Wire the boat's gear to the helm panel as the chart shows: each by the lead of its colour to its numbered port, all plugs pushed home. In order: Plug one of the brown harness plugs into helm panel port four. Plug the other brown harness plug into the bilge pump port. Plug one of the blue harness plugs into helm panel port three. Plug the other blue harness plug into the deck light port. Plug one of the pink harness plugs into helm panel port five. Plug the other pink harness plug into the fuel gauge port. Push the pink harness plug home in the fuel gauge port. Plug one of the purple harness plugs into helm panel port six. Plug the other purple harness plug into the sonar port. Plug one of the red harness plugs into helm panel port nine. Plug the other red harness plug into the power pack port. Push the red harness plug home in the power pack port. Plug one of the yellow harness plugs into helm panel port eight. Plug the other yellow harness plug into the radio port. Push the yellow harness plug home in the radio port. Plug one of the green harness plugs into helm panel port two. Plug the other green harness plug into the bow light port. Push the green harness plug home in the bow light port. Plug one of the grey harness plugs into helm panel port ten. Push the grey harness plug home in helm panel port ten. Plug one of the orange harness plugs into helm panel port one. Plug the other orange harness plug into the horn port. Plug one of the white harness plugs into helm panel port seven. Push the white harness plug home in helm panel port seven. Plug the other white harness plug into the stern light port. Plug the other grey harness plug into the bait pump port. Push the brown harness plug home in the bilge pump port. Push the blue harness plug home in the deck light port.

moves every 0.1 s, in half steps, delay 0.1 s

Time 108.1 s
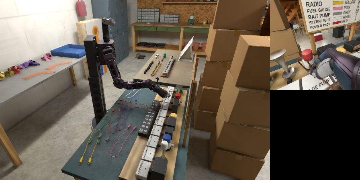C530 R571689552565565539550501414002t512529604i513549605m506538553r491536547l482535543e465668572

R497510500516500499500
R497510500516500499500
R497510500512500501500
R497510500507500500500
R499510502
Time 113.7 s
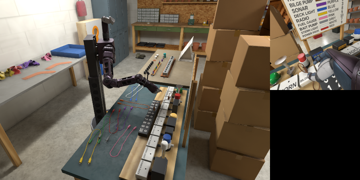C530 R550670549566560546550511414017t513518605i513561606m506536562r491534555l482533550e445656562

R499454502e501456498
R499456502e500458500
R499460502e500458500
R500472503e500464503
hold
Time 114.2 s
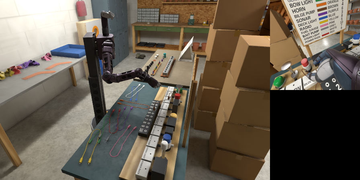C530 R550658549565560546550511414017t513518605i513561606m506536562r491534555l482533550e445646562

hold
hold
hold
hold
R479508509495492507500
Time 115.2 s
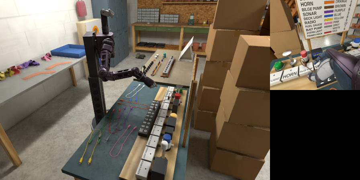C530 R537664553547574547563509423017t513518605i513561606m506536562r491534555l482533550e435641560

R452522522479472519500
R453522521477474518500
R454522519477474518500
R454522519476474517500
R456522520476474517500
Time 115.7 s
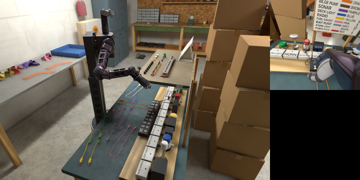C530 R524671558524589539578506438017t513518605i513561606m506536562r491534555l482533550e428636557

R455524522475474514500
R456522520474474513500
R455522522474474513500
R455522522472474512500
R452524522473474510500e469486502
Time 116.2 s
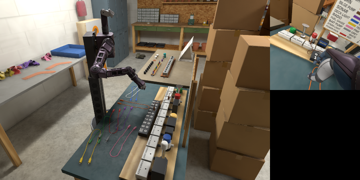C530 R512677562506598520590504456017t513518605i513561606m506536562r491534555l482533550e421633557

R451526524474476509500e467488506
R448530524473476507500
R448534524471476506500
R447536523471476506500e457514526
R449540523472478505500e454528536
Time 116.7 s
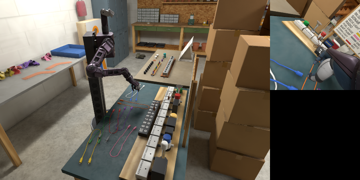C530 R499685567498600496597501476017t513518605i513561606m506536562r491534555l482533550e411633561

R452544522476480503500e456526537
R460544518484486501500
R470540515492492501500
R483526510
hold
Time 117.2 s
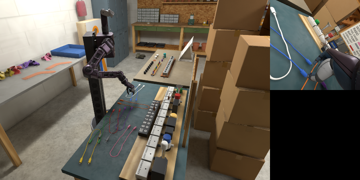C530 R489695570498598483599500486017t513518605i513561606m506536562r491534555l482533550e402638569

hold
R502500501
R502504501t500501500i500499500
R501524496500504500500
R501544491500506500500
R501552491500508500500
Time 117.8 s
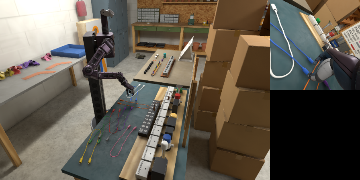C530 R489700569497598483599500484016t513519605i513560606m506536562r491534555l482533550e403640570

R502548494500506500500t500505500i500494500
R501540498
R501528498t500505500i500494500
R500514500t499504500i500493500
Rt499504500i500494500
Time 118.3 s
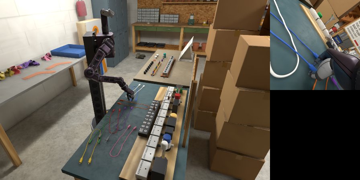C530 R489708568497599483598500482006t513525605i513553606m506536562r491534555l482533550e404645574

Rt500504500i501493500
Rt500505500i501491499
Rt500501500
Rt501507498i502489496
Rt501513495i503484493m500500498r500500498l501500498
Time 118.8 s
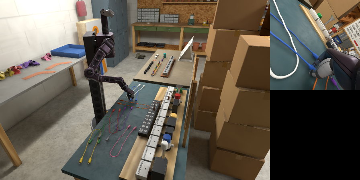C530 R489708568498599483598499482003t512527605i513550607m506536562r491534555l482533550e404645574

Rt502518493i504480491m500500497
R499502502r500500497
R499486502m500500497l501500498
R502464501t502516494r500500498
R514436500t501514495i503484494m500500497r500500498l500500498
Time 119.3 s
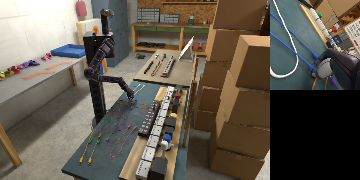C530 R489705568497599483598500481002t513528604i513549606m506536558r492534552l483533547e403643573

R529424501t501509497i502489496r500500498l500500498
R560434499500490500500t501508498i502491497m500500497r500500498
R588454497500480500500r500501498l500501498
R605478494500470500500m500501498
R603500497500464500500t501510497i501490497
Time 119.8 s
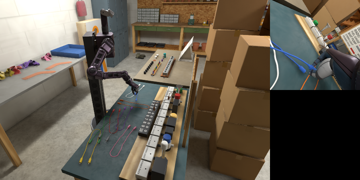C530 R506691567499599483600500494003t512527605i514549606m506537554r492534549l482534544e418637561

R581528504500464500500t502512496i501488496r500501499l500501499
R553548511500468500500t502513496i502487496
R523558519500478500500t502515495i502485494m500500499r500501499
R504558525500488497500t502516495i502483494
R496550527t502517494i502482493r500501499
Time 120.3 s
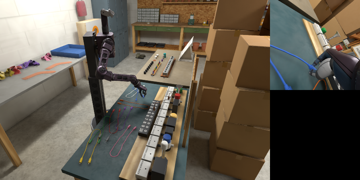C530 R518703569503598483599500517002t513528604i513549606m506537553r492535548l482535543e432638558

R495536521500498500500t502515495i503485494
R498518513t502510497i502489496
Rt501508498i501491497
Ri501491497m500500501
Rr500500501
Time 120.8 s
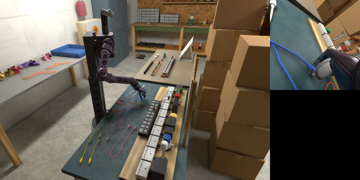C530 R517707572503598483598500518003t513527605i513549606m506537553r492536547l482535543e432641560

Rt501507498i501493498
Rt500502499i500498499r499500500
Rt500499500i500501500m500500499r500500499
Rt500497500i500503500
Rt500495500i499505500
Rt500489500i499513499m500500502r500500501l500499501
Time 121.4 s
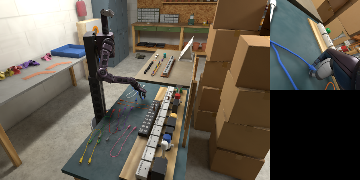C530 R517707572503598483598500518008t513524605i513552606m506537553r492536547l482535543e432641560

Rt500493500i499510499m500499506r500498505l500498505
Rt500497500i500505500m500499504r500499504l500499503
Rm499500505
Rm499500505r500498503l500500501
Rr500498503
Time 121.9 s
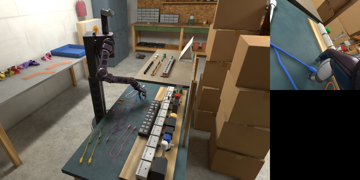C530 R517707572503598483598500518018t513518605i512561606m505536559r492535551l482534546e432641560

Rm500500502
R499496502i500499499r500501502l501500503
R498472506
R499448509m500500501
R499440512
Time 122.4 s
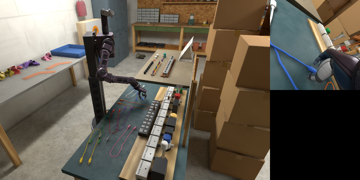C530 R517704572503598483598500518017t513518605i513560605m505536562r492534555l482533550e432639559

R500448510
R500468507
hold
hold
hold
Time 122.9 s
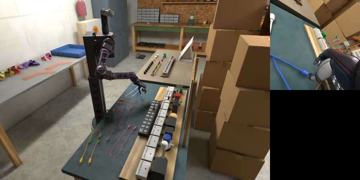C530 R517695574503598483598500518017t513518605i513560605m505536563r492534555l482533550e431635557

hold
hold
R502500501
hold
R502500501
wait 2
R499494504491496499500
R497492508481494496500
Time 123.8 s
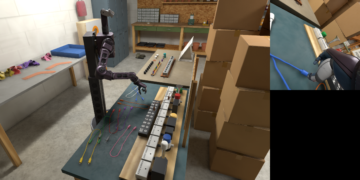C530 R517695574503598481598500518017t513518605i513560605m505536563r492534555l482533550e432635557

R495490511473490493500
R494490513470488491500
R492492514467488491500
R494494515467488491500e492516511
R494500515470488491500
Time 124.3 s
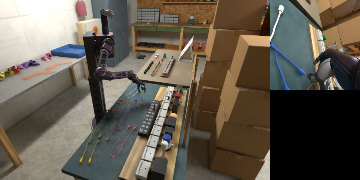C530 R516692576513589457596500528017t513518605i513560605m505536563r492534555l482533550e429640560

R494506513470488491500
R495510511473490490500
R495512511475492490500
R495522511483494493500
R493530510
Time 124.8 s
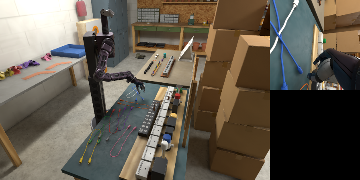C530 R515695578524576440593499536017t513518605i513560605m505536563r492534555l482533550e425646565

R497522508497498500500
hold
R500502503
hold
R500502500t500502500
R505518489t500506499i500495500m500500499r500500499
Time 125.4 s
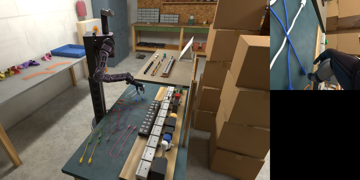C530 R514698578524576439593500537017t513518605i513560605m505536563r492534555l482533550e424648567

R509536477t500501500i500501500m500501500r499500500
R510542475i500500501
R510538480t500504500i500496500
R506532487i500495500
R503524492t500505500i500493500
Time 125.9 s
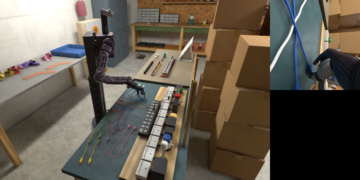C530 R516708572524576439593500536009t513524604i513556605m505537562r491534555l482533550e425651569

R502512497t500504500i500495500
Rt500504500i500494500
Rt501504500i501493500
Rt500504500i501493500
R498504499499502502500t500501500i501495499
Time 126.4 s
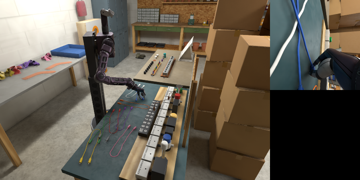C530 R517708572525576439593499537004t512527605i513551607m505537563r491534555l482533550e426651569

Rt501507498i502490497m500500499r500500499l500500499
Rt502513495i503484493m500500497r500500497l500500498
Rt502517494i503481492
R497500500t502516494m500500497l501500498
R495484504t502517494i504481493m500500497r500500498l501500498
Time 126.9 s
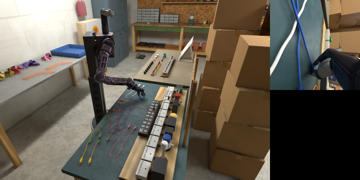C530 R517708572524575439593500536002t513529604i513550606m505537560r491534553l482533548e425651570

R494462508498498499500r500500498
R492438514493490495500t501512496i500486495m500500497r500500498l500500498
R489424519487482491500t505507498i491492496r500500498l500500498
R486418520482476487500t509507498i493490496m500500498r500501498
R487420518479472485500t510511497m500500498r500501498l500501498e474450471
